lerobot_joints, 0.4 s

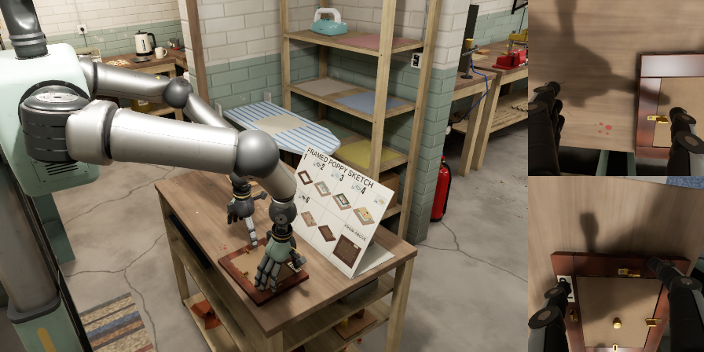R joints 78 25 -126 77 -46 2 -51, 524 -194 49, -3 6 -100, -96 -27 1, 124, tips 0 -68 148, 23 48 153, 0 74 147, -23 74 147. L joints 73 5 -117 67 -62 -7 -113, 514 53 57, 0 8 -100, 4 -100 -8, 126, tips 0 77 144, 23 -74 147, 0 -74 147, -23 -74 147. Torso joints 902. Base. Camera 123 -984 878, 37 79 -48, 89 -45 -5
{"right_j1.pos": 78.3, "right_j2.pos": 25.3, "right_j3.pos": -126.5, "right_j4.pos": 76.5, "right_j5.pos": -45.7, "right_j6.pos": 1.6, "right_j7.pos": -51.4, "right_grip.pos": 98, "right_thumb_x.pos": 0.0, "right_thumb_y.pos": -68.2, "right_thumb_z.pos": 148.1, "right_index_x.pos": 23.0, "right_index_y.pos": 48.0, "right_index_z.pos": 153.0, "right_middle_x.pos": 0.0, "right_middle_y.pos": 73.6, "right_middle_z.pos": 146.9, "right_ring_x.pos": -23.0, "right_ring_y.pos": 74.0, "right_ring_z.pos": 146.6, "left_j1.pos": 73.0, "left_j2.pos": 5.5, "left_j3.pos": -116.6, "left_j4.pos": 67.1, "left_j5.pos": -61.5, "left_j6.pos": -7.2, "left_j7.pos": -113.1, "left_grip.pos": 100, "left_thumb_x.pos": 0.0, "left_thumb_y.pos": 77.2, "left_thumb_z.pos": 144.4, "left_index_x.pos": 23.0, "left_index_y.pos": -74.2, "left_index_z.pos": 147.0, "left_middle_x.pos": 0.0, "left_middle_y.pos": -74.1, "left_middle_z.pos": 146.9, "left_ring_x.pos": -23.0, "left_ring_y.pos": -73.9, "left_ring_z.pos": 146.9, "t1.pos": 902.0, "forward.pos": 0.0, "left.pos": 0.0, "turn_left.pos": 0.0}

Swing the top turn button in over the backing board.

{"right_j1.pos": 79.5, "right_j2.pos": 20.4, "right_j3.pos": -127.6, "right_j4.pos": 70.1, "right_j5.pos": -51.0, "right_j6.pos": 3.0, "right_j7.pos": -86.8, "right_grip.pos": 100, "right_thumb_x.pos": 0.0, "right_thumb_y.pos": -75.2, "right_thumb_z.pos": 145.1, "right_index_x.pos": 23.0, "right_index_y.pos": 73.1, "right_index_z.pos": 147.0, "right_middle_x.pos": 0.0, "right_middle_y.pos": 73.2, "right_middle_z.pos": 147.0, "right_ring_x.pos": -23.0, "right_ring_y.pos": 73.6, "right_ring_z.pos": 146.7, "left_j1.pos": 67.1, "left_j2.pos": 9.1, "left_j3.pos": -106.8, "left_j4.pos": 69.2, "left_j5.pos": -64.7, "left_j6.pos": -13.2, "left_j7.pos": -80.7, "left_grip.pos": 100, "left_thumb_x.pos": 0.0, "left_thumb_y.pos": 76.7, "left_thumb_z.pos": 144.8, "left_index_x.pos": 23.0, "left_index_y.pos": -74.0, "left_index_z.pos": 147.1, "left_middle_x.pos": 0.0, "left_middle_y.pos": -74.2, "left_middle_z.pos": 147.0, "left_ring_x.pos": -23.0, "left_ring_y.pos": -73.7, "left_ring_z.pos": 147.0, "t1.pos": 904.5, "forward.pos": -0.1, "left.pos": 0.1, "turn_left.pos": 0.0}
